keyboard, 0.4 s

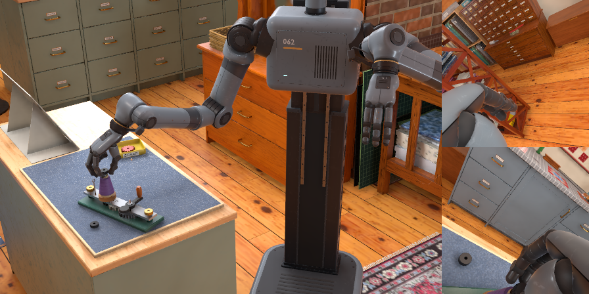R -386 940 1700, 0 100 1, -91 0 -40, 20, tips 19 34 122, 25 64 124, 6 78 127, -14 43 56. L 352 662 1376, 1 100 0, 28 0 96, 96, tips 17 13 122, 29 -106 123, 6 -107 125, -18 -107 121. Base. Camera 1094, -1 45 89, 100 3 0

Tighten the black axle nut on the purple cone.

R> a4 r2 w4 i1 q51 z6 thumb -1 -6 2 index 0 2 1 middle 0 -7 -1 ring 0 -3 8 B 0 0 -0.1
